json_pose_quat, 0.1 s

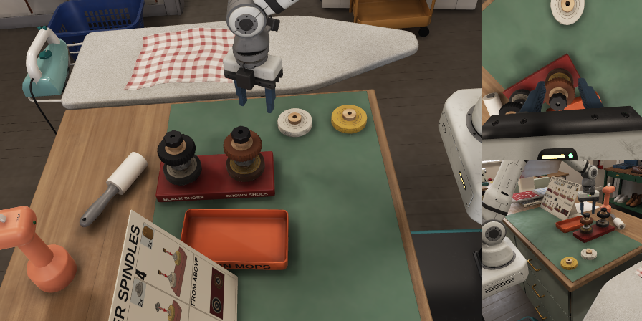R 603 -8 210, 0 -1 -100, -91 41 -1, 54. Base. Camera 542 739 903, 10 -64 -76, -99 -3 -10
{"arm": {"position": [0.603, -0.008, 0.210], "rotation": [0.002, 0.544, -0.839, 0.005], "gripper": 0.054}, "base": [0.000, 0.000, 0.000]}

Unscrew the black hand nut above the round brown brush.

{"arm": {"position": [0.630, 0.026, 0.211], "rotation": [-0.001, 0.381, -0.924, 0.002]}}
